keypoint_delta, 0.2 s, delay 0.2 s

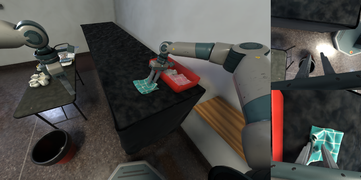R 126 495 564, -25 96 -11, -88 -27 -39, 40. L -332 361 349, 0 100 0, 65 0 -76, 35. Base. Head -6 46. Camera 523, 0 72 69, 100 0 0

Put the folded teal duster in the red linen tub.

R497498499528500512525515511 L500500500 B500500500
